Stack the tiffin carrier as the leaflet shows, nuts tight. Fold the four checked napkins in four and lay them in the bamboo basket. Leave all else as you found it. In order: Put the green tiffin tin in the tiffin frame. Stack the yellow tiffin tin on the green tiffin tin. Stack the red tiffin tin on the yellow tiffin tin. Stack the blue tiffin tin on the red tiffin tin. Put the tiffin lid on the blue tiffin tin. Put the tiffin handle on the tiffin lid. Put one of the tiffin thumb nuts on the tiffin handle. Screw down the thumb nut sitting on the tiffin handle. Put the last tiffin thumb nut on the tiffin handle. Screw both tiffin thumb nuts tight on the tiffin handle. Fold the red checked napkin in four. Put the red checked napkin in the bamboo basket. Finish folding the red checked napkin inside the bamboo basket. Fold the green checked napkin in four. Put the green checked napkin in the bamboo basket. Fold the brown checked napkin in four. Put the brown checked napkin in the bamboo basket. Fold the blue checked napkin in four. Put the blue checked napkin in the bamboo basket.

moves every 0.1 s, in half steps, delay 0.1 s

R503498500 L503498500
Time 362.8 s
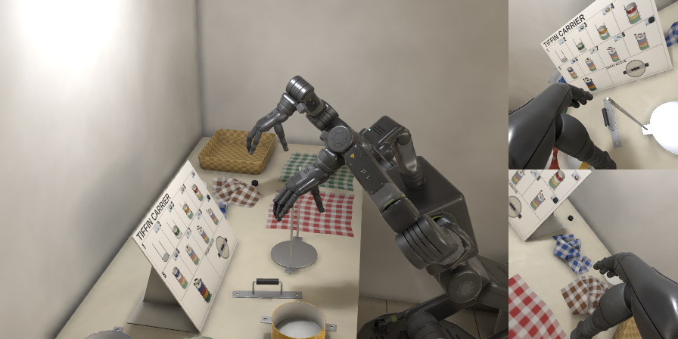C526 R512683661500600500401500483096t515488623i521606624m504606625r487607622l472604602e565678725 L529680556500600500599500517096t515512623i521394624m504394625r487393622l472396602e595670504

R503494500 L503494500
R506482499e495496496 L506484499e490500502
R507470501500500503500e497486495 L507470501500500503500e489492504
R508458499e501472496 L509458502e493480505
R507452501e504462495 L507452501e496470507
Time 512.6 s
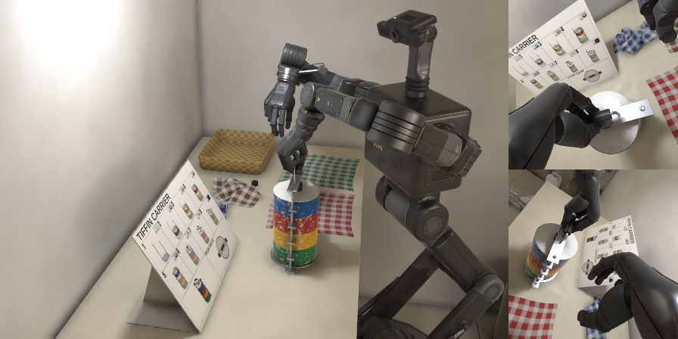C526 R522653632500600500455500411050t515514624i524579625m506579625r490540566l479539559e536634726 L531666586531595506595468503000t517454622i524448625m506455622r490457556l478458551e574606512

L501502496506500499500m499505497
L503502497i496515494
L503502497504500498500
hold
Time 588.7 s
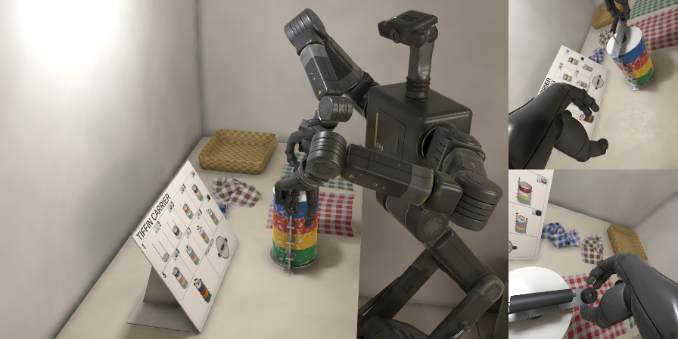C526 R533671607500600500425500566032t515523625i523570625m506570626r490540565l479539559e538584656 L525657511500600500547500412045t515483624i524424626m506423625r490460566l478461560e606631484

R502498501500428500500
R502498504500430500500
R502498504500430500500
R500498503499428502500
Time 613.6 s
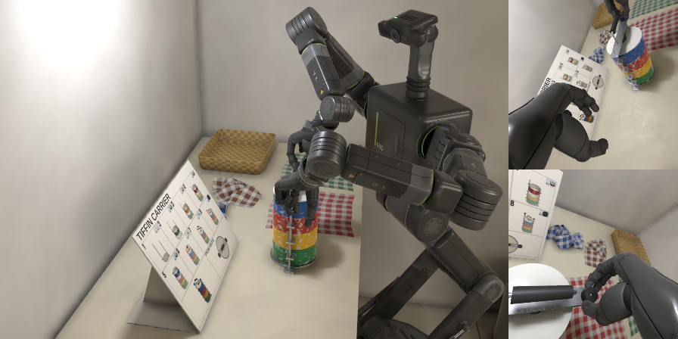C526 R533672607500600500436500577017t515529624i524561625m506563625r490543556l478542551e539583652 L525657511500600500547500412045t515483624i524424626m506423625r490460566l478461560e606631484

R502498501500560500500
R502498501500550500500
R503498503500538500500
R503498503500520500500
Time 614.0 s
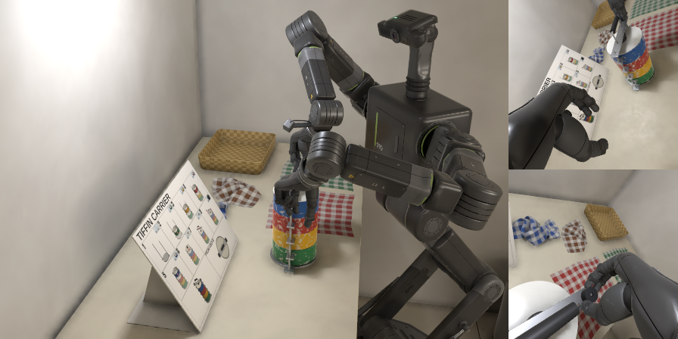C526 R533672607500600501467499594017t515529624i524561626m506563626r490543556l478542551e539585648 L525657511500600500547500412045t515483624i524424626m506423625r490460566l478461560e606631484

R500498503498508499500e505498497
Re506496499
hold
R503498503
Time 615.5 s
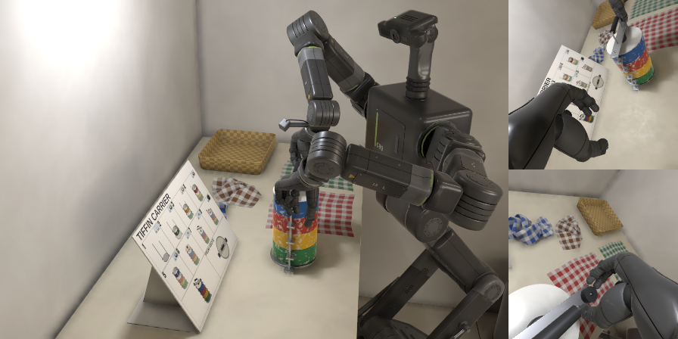C526 R534672607500600500470500595032t515523624i524571626m507571626r490541562l478540556e539584648 L525657511500600500547500412045t515483624i524424626m506423625r490460566l478461560e606631484

R500498503500474500500r500500502l500500502
R502498504499450502500r500500502
R502498504499426502500
R502498504500412500500l501500501
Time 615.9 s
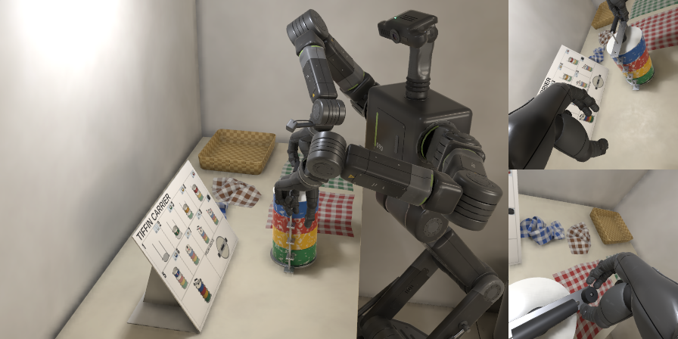C526 R533672607500600500443500582032t515523624i524570626m507571626r490541565l478540558e539583651 L525657511500600500547500412045t515483624i524424626m506423625r490460566l478461560e606631484

R500498503500406500500r500499501
R502498501500404500500
R502498501499404502500l500500501e490500569
R503498503500406500500
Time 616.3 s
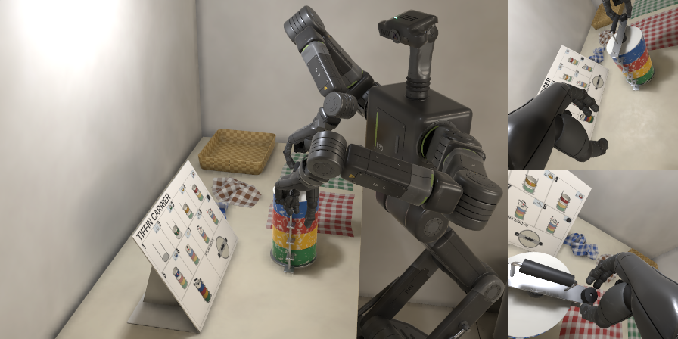C526 R533672607500600500405500531032t515523624i524570626m507571626r490540566l479540559e537583663 L525657511500600500547500412045t515483624i524424626m506423625r490460566l478461560e606631484

R502498504500406500500
R502498504500406500500e479532602
R500498503500404500500
R500498503500414500500e486544599
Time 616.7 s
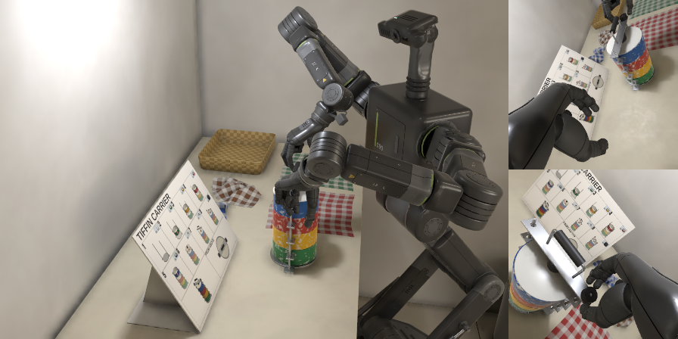C526 R534671607500600501405500468032t515523624i524570626m507571626r490540566l479540560e533589682 L525657511500600500547500412045t515483624i524424626m506423625r490460566l478461560e606632484

R500498503497432500500
R500498503497456500500
R502498501500478500500
hold
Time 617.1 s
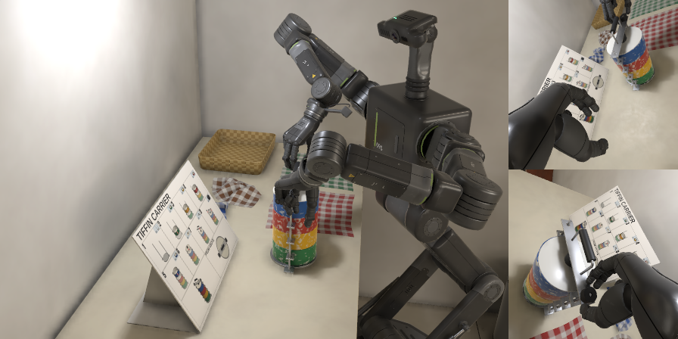C526 R534671607500600500422500438032t515523624i524570626m507571626r490540566l479540560e532595694 L525657511500600500547500412045t515483624i524424626m506423625r490460566l478461560e606631484

hold
R500500503
Rt500503500i500495500m500496500
Rt500505500i500493500m500493500
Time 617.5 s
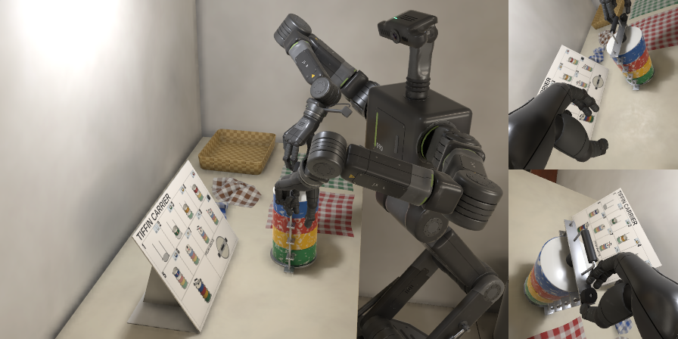C526 R533672607500600500422500438031t515524624i524569626m507570626r490540566l479540560e532595693 L525657511500600500547500412045t515483624i524424626m506423625r490460566l478461560e606631484

Rt500505500i500493499m500493499
Rt500505500i500493499m500493499
Rt500500499i500494500m500494500
Rt500499500i499500500m500495500
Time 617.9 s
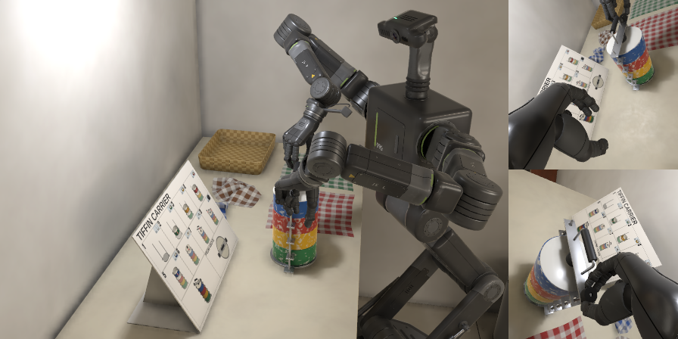C526 R533671607500600500422500438020t515527625i524562626m507562626r490540566l479540560e532595693 L525657511500600500547500412045t515483624i524424626m506423625r490460566l478461560e606631484

Rt500506499i499498499m500498499
Rt501513497i499497498m499497497r500500498l500500498
R503498505500502500500t501516496i499495498m499497497r500500497l501500497
R502498504500512500500t501511497
R502498501500526500500i499494498m500495498r500500497l501501497
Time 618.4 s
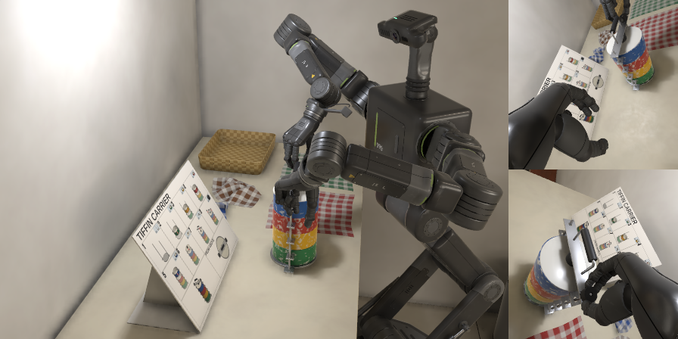C526 R534672607500600500420500440018t515530624i524563625m506562625r490540563l479540557e532595693 L525657511500600500547500412045t515483624i524424626m506423625r490460566l478461560e606631484

R500498500500542500500i499493498r500500497e508468449
R502498501499554502500t501511497l500500498
R500496503499562502500r500500497l500500498
R500498503500564500500t502512497l500500498
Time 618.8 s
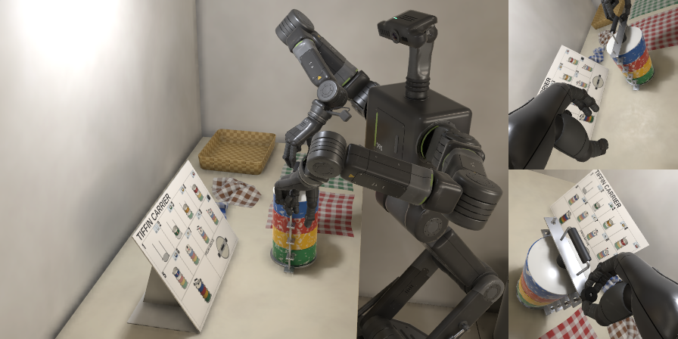C526 R534672607500600500405500470018t514529624i524562625m506562625r491540560l479540554e533589682 L525657511500600500547500412045t515483624i524424626m506423625r490460566l478461560e606631484

R500498503500564500500r500501497l500501498e515472425
R500498503500564500500m500494498l500501498
R502498501500564500500t503513497
R502498501500564500500r499501499l500501498
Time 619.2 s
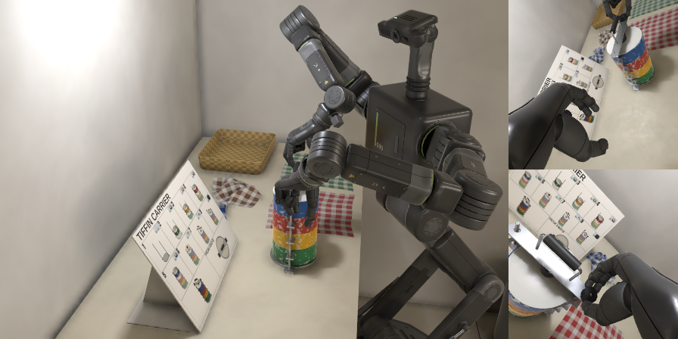C526 R534672607500600500401500513018t514529624i524562625m506562625r491541557l479541552e536584668 L525657511500600500547500412045t515483624i524424626m506423625r490460566l478461560e606631484

R502498501500562500500i499493498
R500498503500564500500t503514496i499492498m499493497r499501499e515492447
R500498503500564500500r500501499
R502498501500562500500r500502499
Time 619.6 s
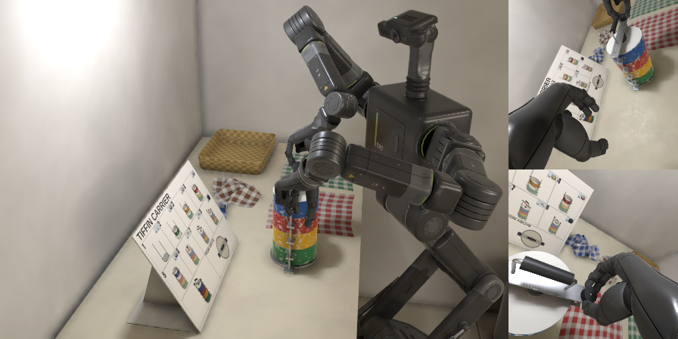C526 R534672607500600500415500553017t514529624i524562625m506562625r490542556l478542551e538583658 L525657511500600500547500412045t515483624i524424626m506423625r490460566l478461560e606631484

R502498501500562500500
R500498503500562500500
R500498503500564500500
R500498503500560500500
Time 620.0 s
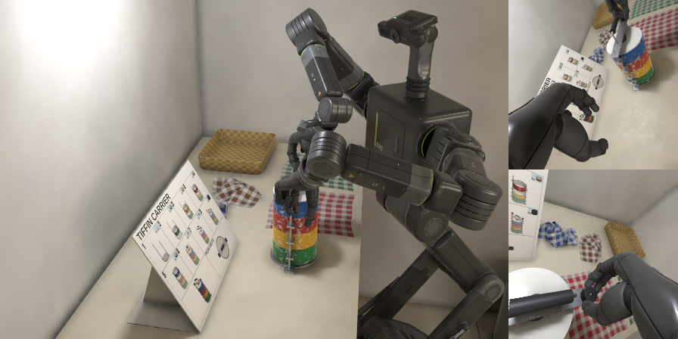C526 R534672607500600500445500583017t514529624i524562625m506562625r490543556l478542551e539584651 L525657511500600500547500412045t515483624i524424626m506423625r490460566l478461560e606631484

R500498503500552500500
R500498503500538500500e504500485
R500498503500520500500
hold
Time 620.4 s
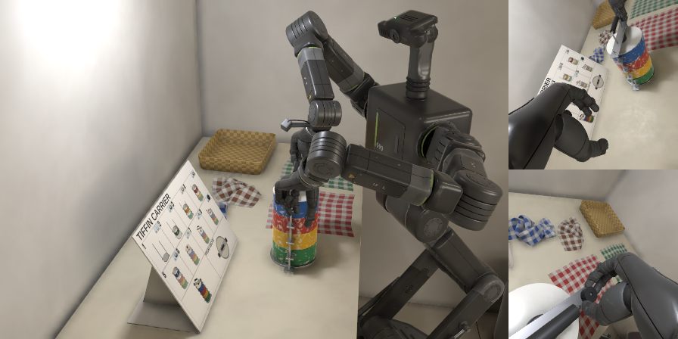C526 R534672607500600500470500595017t514529624i524562625m506562625r490543556l478542551e539584648 L525657511500600500547500412045t515483624i524424626m506423625r490460566l478461560e606631484

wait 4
R499498502
hold
hold
Rt502507499i499496499m500497499
Rt501500500i500499500m500499500
Rt500499500i500501500m500501500
Rt500499500i500502500m500502500
Rt500498500i500502500m500502500
R500498503t500497500i500503500m500503500
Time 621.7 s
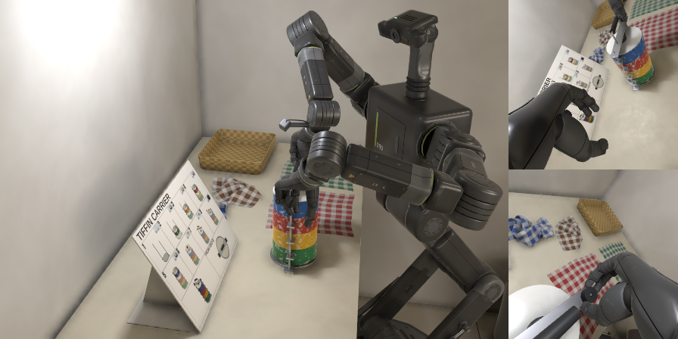C526 R533672607500600500470500595021t514527624i524564626m506564625r490543556l478542551e539584648 L525657511500600500547500412045t515483624i524424626m506423625r490460566l478461560e606631484

Rt501495500i500506500m500507500r500498504l500499503
Rt501497500r500499503
Rr500498507l501498506
Rm501501500l500499504
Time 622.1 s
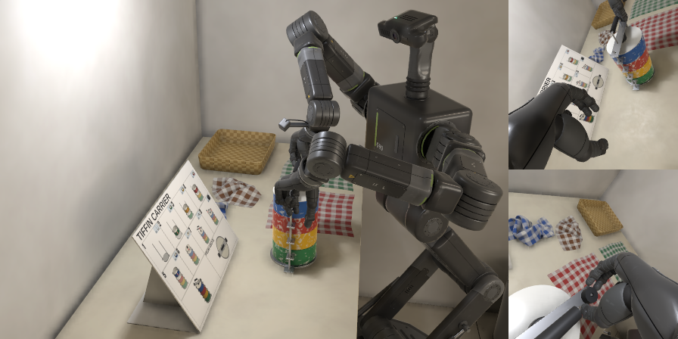C526 R533671607500600500470500595032t515523624i524570626m506571625r490542560l478541554e539584648 L525657511500600500547500412045t515483624i524424626m506423625r490460566l478461560e606631484

R503498503500492500500r500500504l500500503
R503498503500474500500r500500502l500500502
R500498503500450500500r500500502
R502498504500426500500
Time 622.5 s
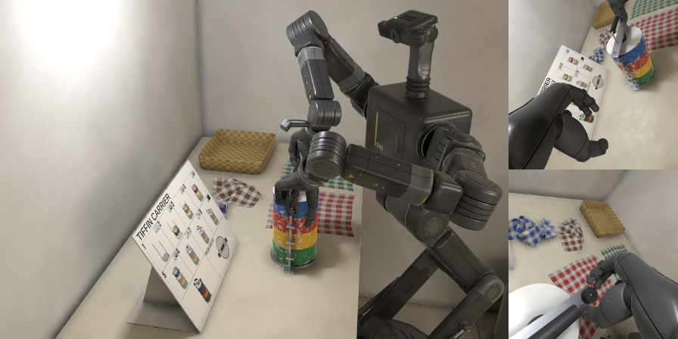C526 R533672607500600500455499589032t515523624i524570626m507571625r490541564l478540558e539584650 L525657510500600500547500412045t515483624i524424626m506423625r490460566l478461560e606631484

R502498504498410499500r500500502l500500501
R502498504498404499500r500499501e497492552
R500498503500406500500
R502498501499406502500l501499501
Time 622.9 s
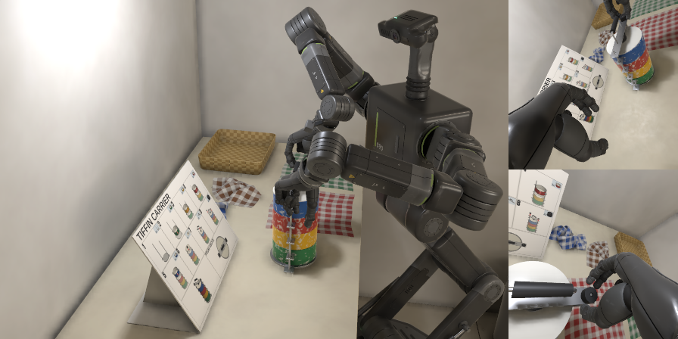C526 R533671607500600500415500553032t515523624i524570626m507571625r490540566l478540559e538583659 L525657511500600500547500412045t515483624i524423626m506423625r490460566l478461560e606631484

R502498501500404500500
R502498504500404500500e481520593
R502498504500406500500
R500498503500406500500
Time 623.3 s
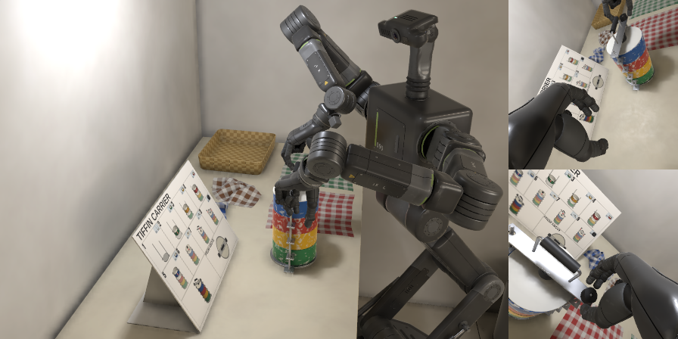C526 R533671607500600501400500491032t515523624i524570626m507571625r490540566l479539559e534586677 L525657511500600500547500412045t515483624i524424626m506423625r490460566l478461560e606631484

R500498503500416500500e484546598
R500498503497432500500
R500498503497456500500
hold
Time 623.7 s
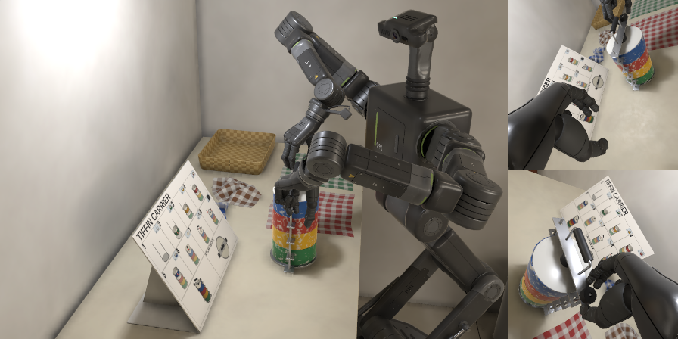C526 R533671607500600500419500442032t515523624i524570626m507571625r490540566l479539559e532595693 L525657511500600500547500412045t515483624i524424626m506423625r490460566l478461560e606631484

R502500501500494500500
hold
hold
Rt500503500i500496500m500497500
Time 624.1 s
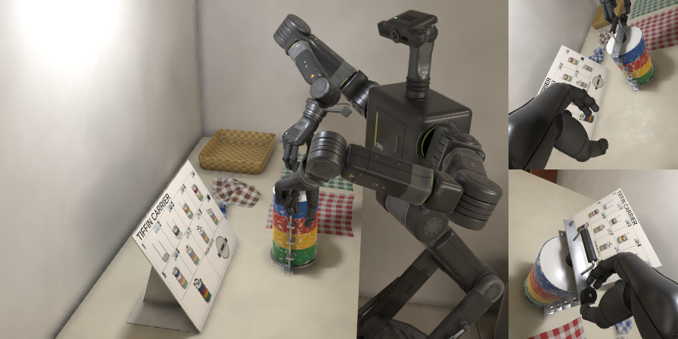C526 R533672607500600500422500437032t515523624i524570626m507571625r490540566l479539559e531595694 L525657511500600500547500412045t515483624i524424626m506423625r490460566l478461560e606631484

Rt500505500i500494500m500495500
Rt500505500i500494500m500495500
Rt500505500i500494500m500495500
Rt501500500i500494500m500495500
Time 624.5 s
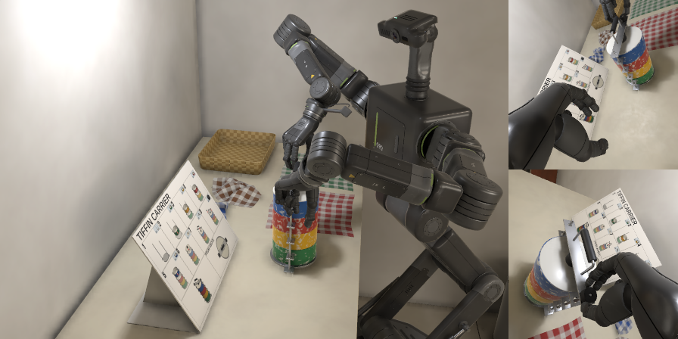C526 R533672607500600500422500438023t515527625i524565626m507566625r490540566l479539559e531595694 L525657511500600500547500412045t515483624i524424626m506423625r490460566l478461560e606631484

Rt500499500i500494500m500495500
Rt500501500i500498500m500499500
Rt500508498i499497498m500498498
Rt501515497i499495498m499496498r500500497l500500498
Rt502517495i498493497m499494497l501500497
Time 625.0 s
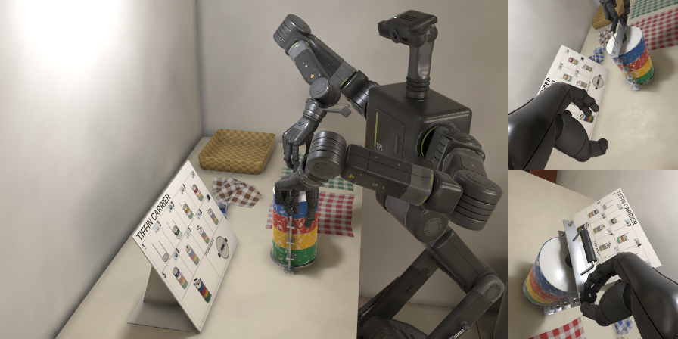C526 R533672607500600500422500438019t515528624i524561626m507563625r490540565l479539559e531595694 L525657511500600500547500412045t515483624i524424626m506423625r490460566l478461560e606631484

R502498504500502500500r500500497
R500498503500512500500t501515496i498491498m500493498r500500497l501501497
R500496503500526500500i499491497r500500497
R500498503500542500500l500500498e511466449
